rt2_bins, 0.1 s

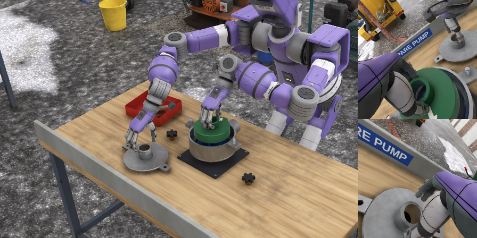R 698 -198 76, 0 0 -100, 99 -17 0, 70, tips 15 5 124, 21 89 125, 4 89 126, -13 90 122. L 516 -8 164, 0 0 -100, -100 0 0, 48, tips 15 -15 125, 21 -79 126, 4 -78 126, -13 -71 121. Base. Camera 1634 1051 1200, -56 -62 -55, -70 71 -8

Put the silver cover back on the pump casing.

0 128 128 122 128 128 128 96 128 128 128 128 127 128 128 128 128 128 128 128 128 129 122 128 128 128 166 128 128 128 128 128 128 128 128 128 128 128 128 128 128 128
